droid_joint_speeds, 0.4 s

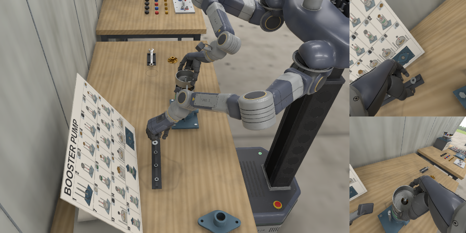R joints 2 106 -97 101 70 -108 162, 459 -2 215, 34 19 -92, 50 -87 0, 53, tips 15 1 125, 15 94 126, 6 45 63, -10 43 56, -22 42 51. L joints 37 95 -118 88 55 -44 76, 583 180 52, 0 -1 -100, -100 -2 0, 21, tips 15 -22 125, 15 -72 126, 6 -43 74, -10 -40 66, -22 -39 60. Torso joints 550. Base. Camera 588 984 959, -6 -71 -70, -100 7 2

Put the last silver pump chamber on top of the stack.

[-0.02, -0.10, -0.08, 0.01, -0.09, 0.04, 0.07, 0.60, 0.000, 0.000, 0.000, 0.000, 0.000, 0.000, 0.000, 0.000, 0.000, 0.000, 0.000, 0.000, 0.000, 0.000, 0.000, 0.00, 0.00, 0.00, 0.00, 0.00, 0.00, 0.00, 0.78, 0.000, 0.000, 0.000, 0.000, 0.000, 0.000, 0.000, 0.000, 0.000, 0.000, 0.000, 0.000, 0.000, 0.000, 0.000, 0.000, 0.000, 0.000, 0.000]
